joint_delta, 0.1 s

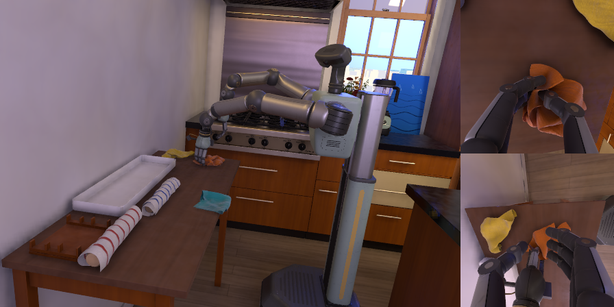R joints 117 35 -115 92 -72 10 -34, 631 -221 152, 23 1 -97, -97 -1 -23, 31, tips 0 -25 145, 23 23 146, 0 23 147, -23 23 146. L joints 99 -19 -137 40 -48 41 -111, 672 -103 23, 8 -14 -99, -11 -99 13, 0, tips 0 10 145, 23 4 144, 0 -7 148, -23 -24 145. Torso joints 685. Base. Camera 324 1575 545, 11 -96 -27, -99 -14 8

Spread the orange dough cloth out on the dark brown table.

R501500500502499500502499t500500500i500500500m500500500r500501500 L529536543558492462514500t500488494i500500500m500512495r500501500 B500500500
